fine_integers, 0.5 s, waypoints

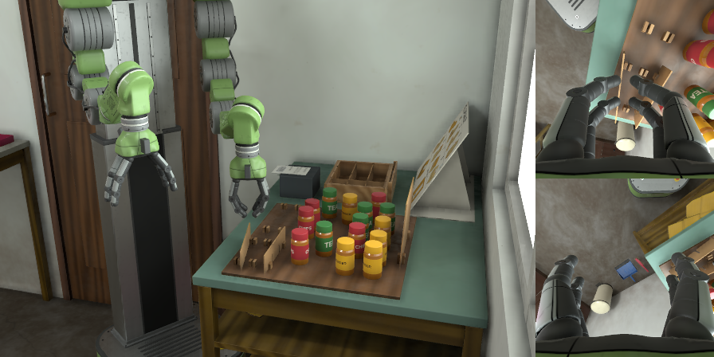R 462 -261 1021, 0 0 -100, 0 100 0, 126, tips 18 -74 147, 18 74 147, -18 74 147, -18 -74 147. L 502 14 914, -1 1 -100, 60 80 0, 12, tips 19 14 147, 18 -13 146, -18 -14 147, -18 14 147. Base. Camera 1670 -800 1502, -75 57 -33, 60 80 -2
46199,-26144,102079,-5,-31407,9,12610,1842,-7385,14667,1842,7366,14673,-1842,7366,14673,-1842,-7366,14673,50239,1434,91422,-9808,-29729,-138,1166,1853,1429,14694,1842,-1337,14612,-1842,-1395,14696,-1842,1424,14697,0,0,0

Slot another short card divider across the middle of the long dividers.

46160,-26044,102122,-8,-31423,5,12610,1842,-7381,14669,1842,7362,14675,-1842,7362,14675,-1842,-7362,14674,50703,-125,91124,-11542,-29186,-67,1168,1853,1393,14649,1842,-1298,14608,-1842,-1385,14700,-1842,1414,14701,3,-43,0
